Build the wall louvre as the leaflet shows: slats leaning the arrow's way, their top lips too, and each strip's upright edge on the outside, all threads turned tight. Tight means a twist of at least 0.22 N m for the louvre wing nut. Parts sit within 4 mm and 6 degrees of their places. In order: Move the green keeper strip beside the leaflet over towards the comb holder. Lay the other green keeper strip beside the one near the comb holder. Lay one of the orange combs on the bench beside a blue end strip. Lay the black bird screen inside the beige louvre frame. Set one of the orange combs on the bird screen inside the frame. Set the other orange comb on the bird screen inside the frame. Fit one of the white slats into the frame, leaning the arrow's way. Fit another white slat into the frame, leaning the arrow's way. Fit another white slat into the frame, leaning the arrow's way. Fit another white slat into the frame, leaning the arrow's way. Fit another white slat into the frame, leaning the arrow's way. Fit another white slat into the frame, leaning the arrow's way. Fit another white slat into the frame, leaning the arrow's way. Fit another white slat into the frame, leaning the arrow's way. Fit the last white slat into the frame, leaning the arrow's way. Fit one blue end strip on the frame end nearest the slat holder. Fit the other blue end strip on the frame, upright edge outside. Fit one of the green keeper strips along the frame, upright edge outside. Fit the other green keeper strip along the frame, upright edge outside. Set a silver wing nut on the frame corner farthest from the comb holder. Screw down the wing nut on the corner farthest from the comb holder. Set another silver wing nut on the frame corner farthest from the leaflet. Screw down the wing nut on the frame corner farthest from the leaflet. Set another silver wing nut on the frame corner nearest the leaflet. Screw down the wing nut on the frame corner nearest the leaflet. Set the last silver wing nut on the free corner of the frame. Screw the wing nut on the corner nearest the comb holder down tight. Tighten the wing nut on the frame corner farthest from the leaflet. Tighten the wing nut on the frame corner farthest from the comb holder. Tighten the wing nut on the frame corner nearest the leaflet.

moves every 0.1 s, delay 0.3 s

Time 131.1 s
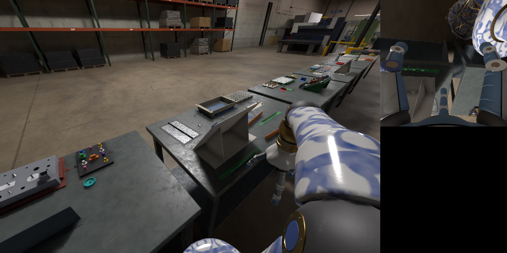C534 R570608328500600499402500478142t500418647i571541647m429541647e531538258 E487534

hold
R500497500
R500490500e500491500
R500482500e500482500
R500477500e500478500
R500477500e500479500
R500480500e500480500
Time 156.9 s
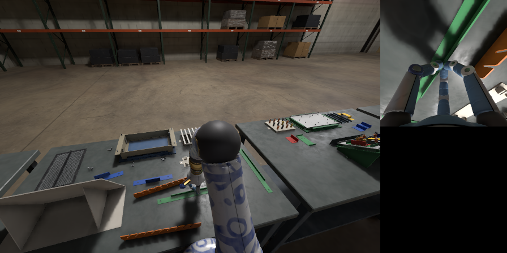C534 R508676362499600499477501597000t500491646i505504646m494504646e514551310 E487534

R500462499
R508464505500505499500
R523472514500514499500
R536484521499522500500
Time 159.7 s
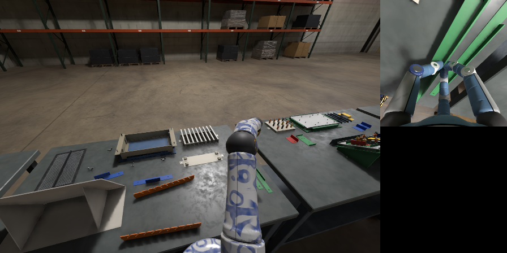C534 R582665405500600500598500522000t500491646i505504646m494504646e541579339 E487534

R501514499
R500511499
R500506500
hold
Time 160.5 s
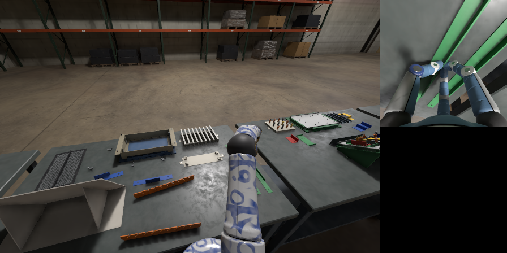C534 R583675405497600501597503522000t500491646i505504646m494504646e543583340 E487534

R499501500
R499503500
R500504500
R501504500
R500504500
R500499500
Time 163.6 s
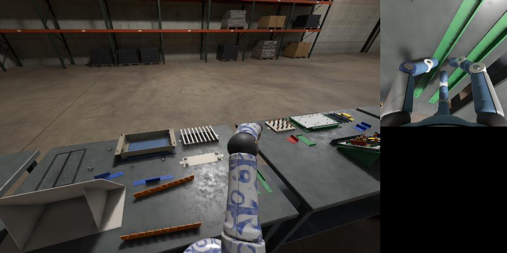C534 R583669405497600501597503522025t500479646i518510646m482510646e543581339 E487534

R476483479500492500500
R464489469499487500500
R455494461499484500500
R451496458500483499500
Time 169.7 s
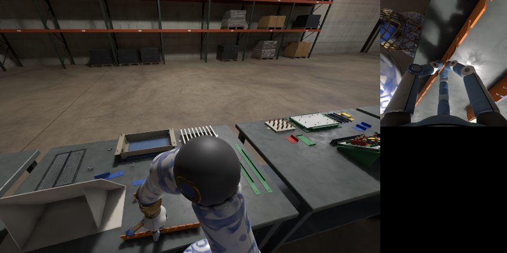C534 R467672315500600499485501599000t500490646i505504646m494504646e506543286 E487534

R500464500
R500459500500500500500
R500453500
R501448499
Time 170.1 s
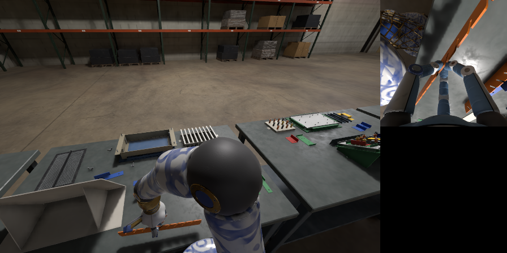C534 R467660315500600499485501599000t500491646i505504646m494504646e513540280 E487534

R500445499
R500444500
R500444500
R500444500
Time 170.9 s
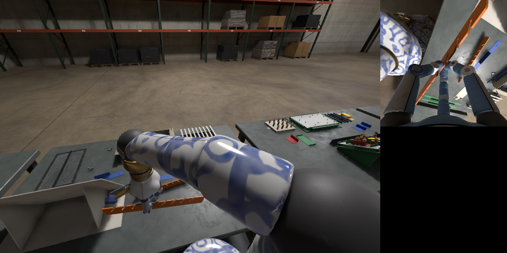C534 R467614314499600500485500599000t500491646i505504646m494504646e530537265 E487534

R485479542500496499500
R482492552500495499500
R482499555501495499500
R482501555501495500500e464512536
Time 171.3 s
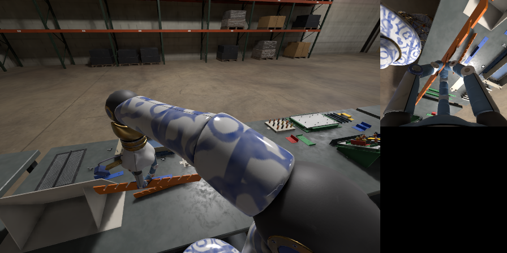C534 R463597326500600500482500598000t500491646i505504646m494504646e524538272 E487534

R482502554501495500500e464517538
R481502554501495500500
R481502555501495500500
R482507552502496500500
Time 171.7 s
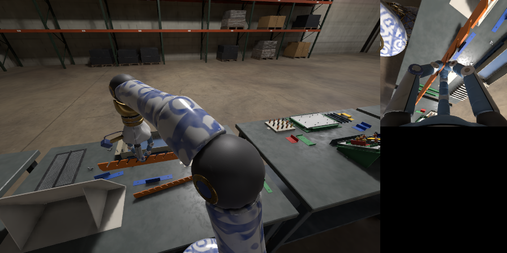C534 R455596352501600499473501596000t500491646i505504646m494504646e508543288 E487534

R482516547502496500500
R484525539501497500500
R486534528
R489539519501499500500
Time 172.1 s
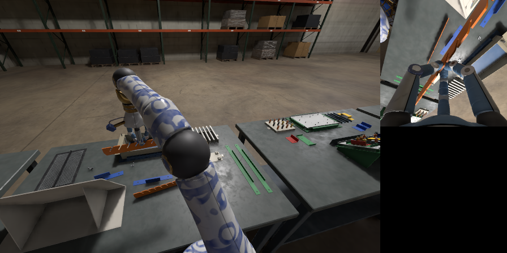C534 R448599371502600500468500595000t500491646i505504646m494504646e495557308 E487534

R490541514
R491543512
R491543511
R491542511
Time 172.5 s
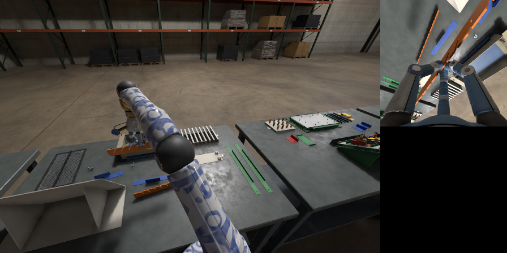C534 R443618381502600501466500594000t500491646i505504646m494504646e490566316 E487534

R491542511
R492541511
R492541511
R492541511
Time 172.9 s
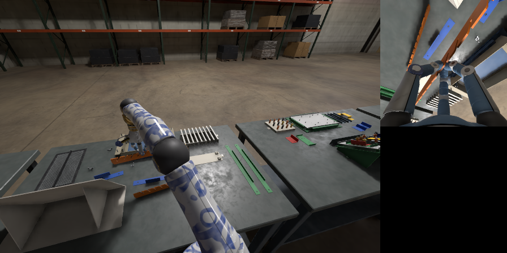C534 R439637386502600501466500594000t500491646i505504646m495504646e487572319 E487534

R492540510
R494533508
R495523506
R497513504
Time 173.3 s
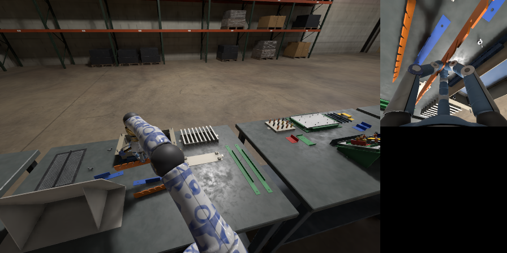C534 R435655390502600501466500594000t500491646i505504646m494504646e483582324 E487534

hold
hold
hold
hold
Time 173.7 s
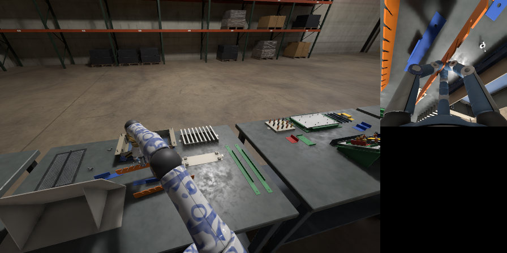C534 R434660391502600501466500594000t500491646i505504646m494504646e481587326 E487534

hold
R502508500
R503517501
R503520501499500500500
R503518501
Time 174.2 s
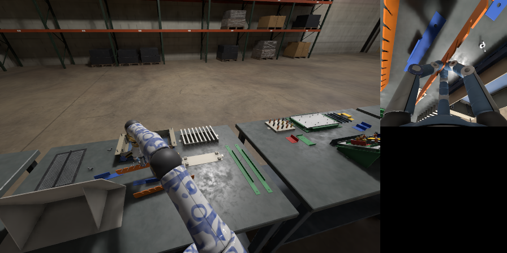C534 R434660392502600501466500594000t500491646i505504646m495504646e482586326 E487534

R502515500
R501511500
R500506500
R500501500
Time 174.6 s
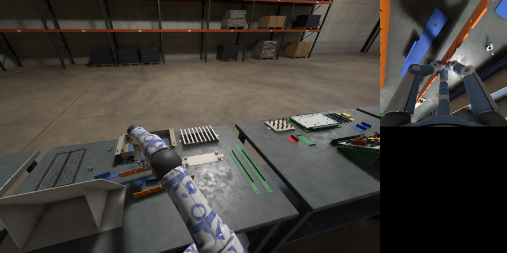C534 R436669392502600500466500594000t500491646i505504646m494504646e481589328 E487534

hold
hold
hold
R500501500
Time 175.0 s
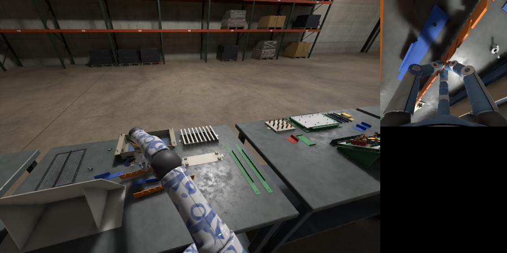C534 R436671392502600500466500594000t500491646i505504646m494504646e481589328 E487534

R500503500
R500504500
R500504500
R500504500
R500499500
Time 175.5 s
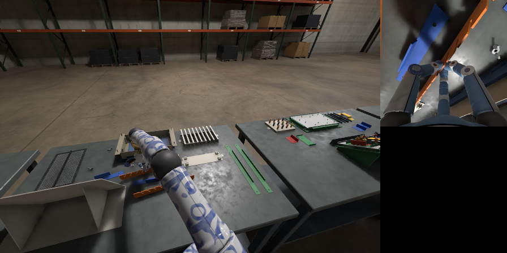C534 R436672392502600500466500594000t500491646i505504646m495504646e481590328 E487534

hold
hold
hold
hold
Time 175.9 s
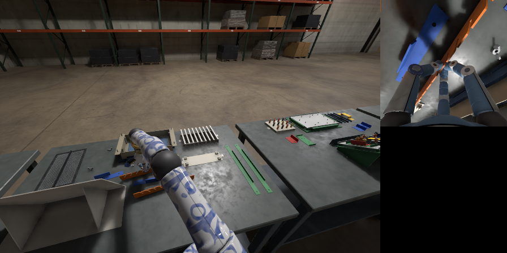C534 R435672392502600500466500594000t500491646i505504646m494504646e481590328 E487534

hold
Rt500516490i480488484m521488484
R501500500t500506497i493496495m508495495
Rt500499500i501500500m499500500
Rt500499500i501500500m499500500
Rt500499500i501500500m499500500
Rt500498499i501501499m498501499
Rt500495500i506503500m494503500
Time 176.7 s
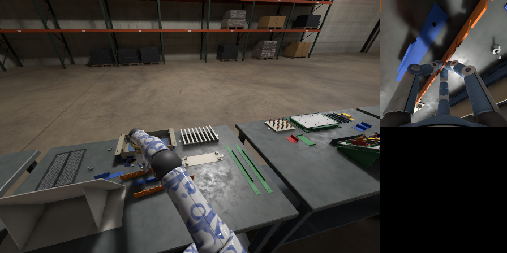C534 R436672392502600500466500594003t500488646i507505646m493505646e481590328 E487534

Rt500489500i510505500m490505500
Rt500491501
Rt500496500i507503500
R500498499
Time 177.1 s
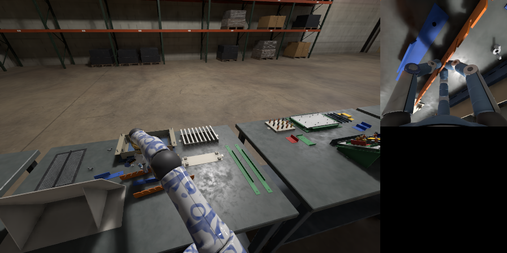C534 R436672392502600500466500594018t500480646i513508646m486508646e481590328 E487534

R500492499t500501500
R500485500
R500482500
R500481500
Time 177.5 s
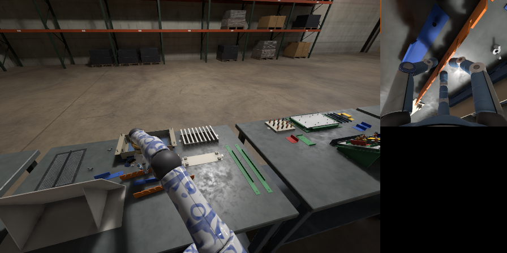C534 R436670392502600500466500594026t500479646i518510646m482510646e481589328 E487534

R500476500
R503472498
R514473490
R527479481500501500500
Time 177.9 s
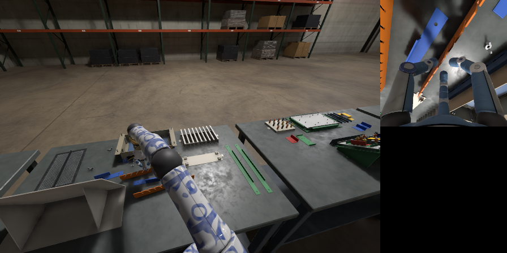C534 R436660392502600500466500594026t500479646i518511646m482510646e482587327 E487534

R541483472500502500500
R550487466499502499500
R554488463499502499500
R555489463499503500500
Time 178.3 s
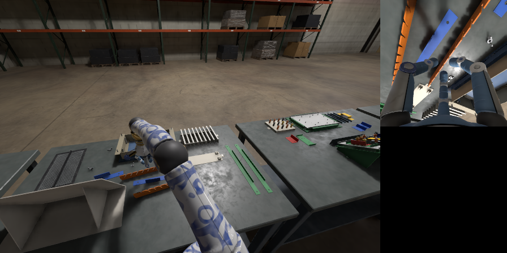C534 R446652384501600501467500595026t500479646i518511646m482510646e490569319 E487534

R556489463499503500500
R555488463499503499500
R555488463
R555489463499502499500
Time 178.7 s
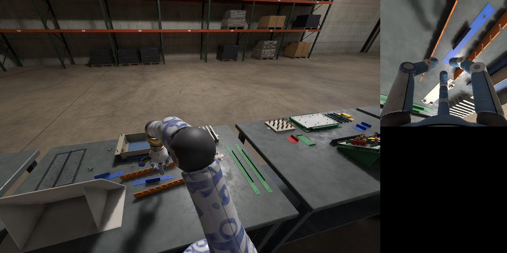C534 R473647366501600501471499596026t500479646i518511646m482510646e505550303 E487534

R555489463499503500500
R554489464499503500500
R548490467
R540491473499502499500
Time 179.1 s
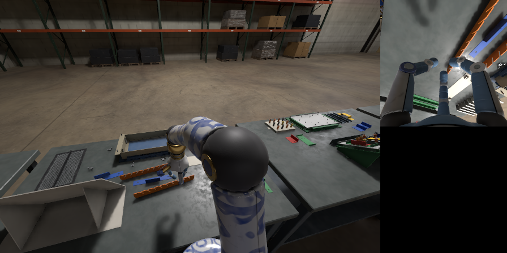C534 R494643352500600501474499597026t500479646i518511646m482510646e520540285 E487534

R529493482
R518496489
R509498495
hold
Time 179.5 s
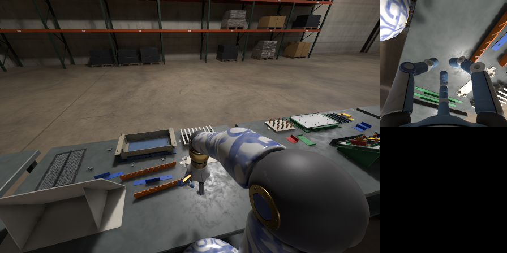C534 R512639339500600501477499597026t500479646i518511646m482510646e529537270 E487534

hold
hold
E506500
E525500
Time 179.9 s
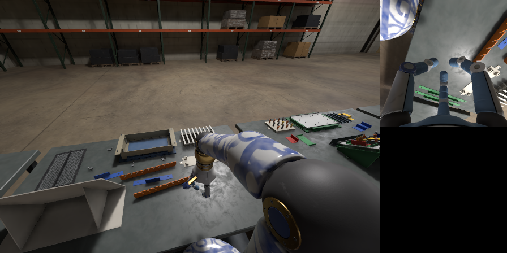C534 R513639338501600500477500597026t500479646i518511646m482510646e530537268 E487534

E554500
E587501
E616501
E638501
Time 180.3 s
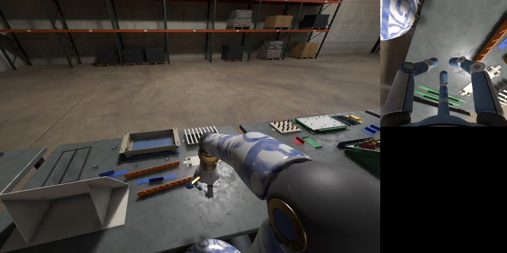C534 R523639337501600500486500599026t500479646i518511646m482510646e534537266 E492534

E652501
E657501
E652501
E637501
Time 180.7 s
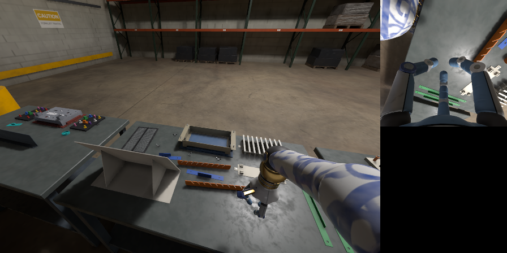C534 R583639301501600500548500588026t500479646i518511646m482510646e549537238 E529534

E613501
E583501
E549500
hold
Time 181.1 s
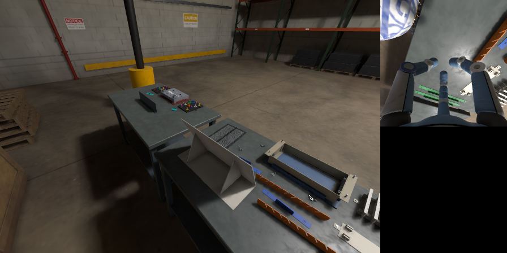C534 R608638249500600499586500552026t500479646i518511646m482510646e547537211 E559534

hold
hold
hold
hold
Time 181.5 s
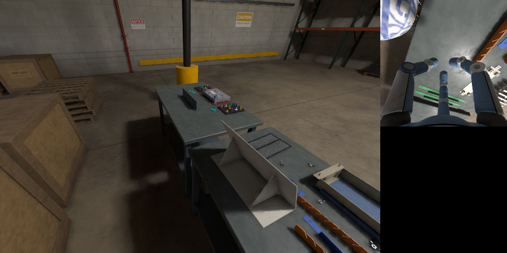C534 R610638230500600499593500536026t500479646i518511646m482510646e543537204 E569534

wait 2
B499502500
B497506500
B495511500
B494515500
B492519500
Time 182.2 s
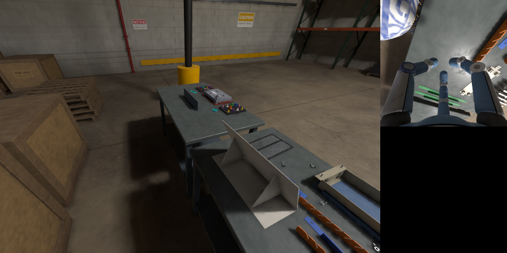C534 R610639230500600499593500536026t500479646i518511646m482510646e544537203 E569534

B491523500
B489527500
B487530499
B486533499
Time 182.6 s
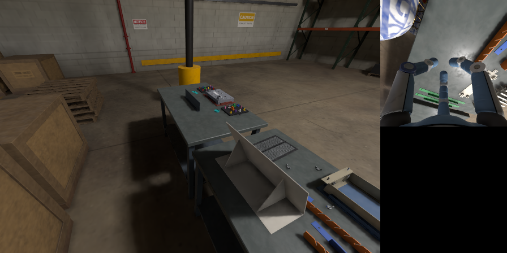C534 R610638230500600499593500536026t500479646i518511646m482510646e544537203 E569534

B485536500
B484538500
B483540500
B483541500
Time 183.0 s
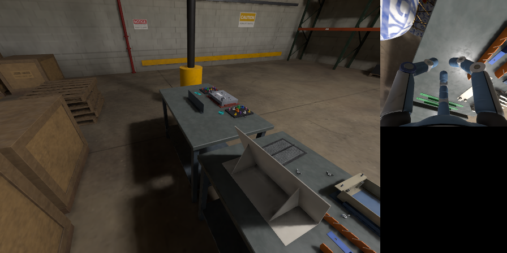C534 R610639230500600499593500536026t500479646i518511646m482510646e545537202 E569534

B483542500
B483542499
B482542499
R500500500 B482542500
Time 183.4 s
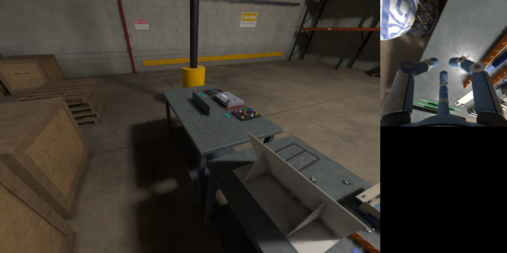C534 R610638230500600499593500536026t500479646i518511646m482510646e545537202 E569534

B483541500
B484539500
B484537499
B485535499
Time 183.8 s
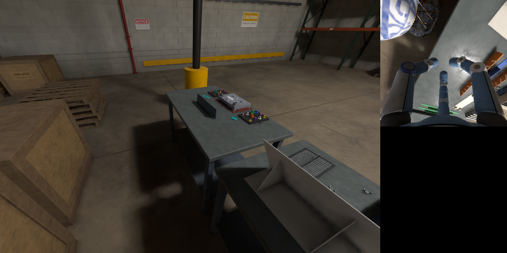C534 R610638230500600499593500536026t500479646i518511646m482510646e544537204 E569534

B487533500
B488529500
B489526500
B491522500
